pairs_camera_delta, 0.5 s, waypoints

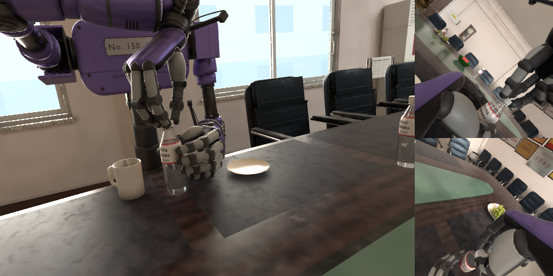R -108 -54 676, 11 96 25, -60 26 -75, 20, tips 26 56 217, 41 100 219, 11 104 218, -18 75 98, -39 73 89. L -93 39 707, -64 27 -71, -75 -3 66, 52, tips 29 -42 218, 37 -120 219, 7 -120 219, -22 -118 213, -48 -118 191. Camera 334, -9 -96 -26

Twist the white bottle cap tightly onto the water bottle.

R: position x=-3 y=+3 z=-1 rotation rx=+4.5 ry=+36.0 rz=+10.5 grip=-15 thumb thumb_x=+3 thumb_y=+29 thumb_z=-9 index index_x=-3 index_y=-12 index_z=-5 middle middle_x=-1 middle_y=-14 middle_z=-6 ring ring_x=-1 ring_y=+0 ring_z=+0 little little_x=+1 little_y=-1 little_z=+1 | L: position x=+0 y=-1 z=-1 rotation rx=-0.1 ry=+0.1 rz=-0.3 grip=-15 thumb thumb_x=+1 thumb_y=-31 thumb_z=-8 index index_x=+0 index_y=+17 index_z=-4 middle middle_x=+0 middle_y=+7 middle_z=-2 ring ring_x=+0 ring_y=+3 ring_z=-1 little little_x=+0 little_y=-1 little_z=+0
